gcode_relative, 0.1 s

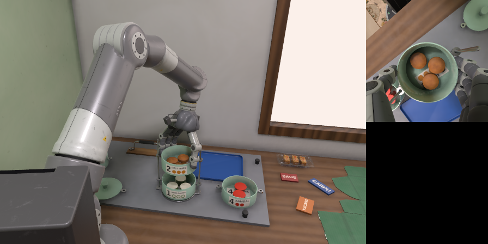R 561 -259 176, -24 17 -96, 80 59 -9, 127, tips 0 -77 176, 30 67 179, 0 74 177, -30 69 178. Base. Camera -344 -183 777, 89 -9 -45, -9 -100 1

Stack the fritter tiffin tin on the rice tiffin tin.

G91 G1 X0.3 Y-0.1 Z-15.6 A0.0 B0.0 C0.0 S111.7
